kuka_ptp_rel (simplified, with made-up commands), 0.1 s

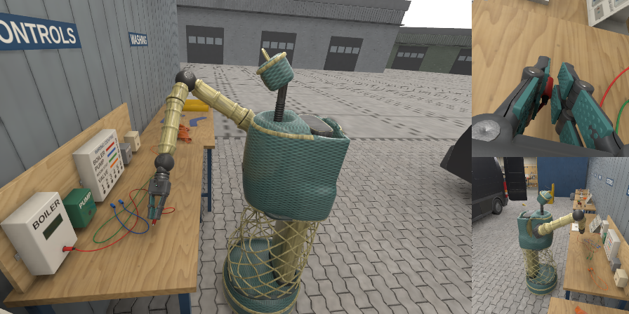R joints 123 7 51 115 34 1 80, 587 283 113, 6 75 -66, 100 -8 1, 14. Torso joints 603. Base. Camera 321 960 753, -7 -88 -47, -100 5 6

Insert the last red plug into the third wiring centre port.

PTP_REL {A1 1.22, A2 0.27, A3 -1.03, A4 0.77, A5 1.66, A6 1.93, A7 1.43}
GRIP(0.0)
